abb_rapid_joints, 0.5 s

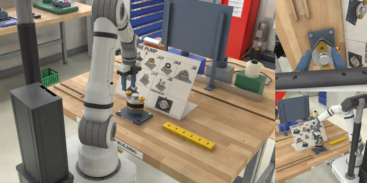R joints -33 14 116 0 50 -58, 432 244 1000, 0 1 -100, 100 2 0, 48. Torso joints 481. Base. Camera -474 -720 1675, 63 62 -47, 72 -70 3
MoveAbsJ [-33.2,14.1,115.5,0.2,50.0,-58.1], vmax, fine, tool0;
g_MoveTo 48.0;
Set_torso [481.3];
Set_base [0.0,0.0,0.0];

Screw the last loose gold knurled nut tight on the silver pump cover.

MoveAbsJ [-33.3,1.5,120.1,-0.1,58.0,-57.6], vmax, fine, tool0;
g_MoveTo 70.1;
Set_base [0.2,0.0,0.0];
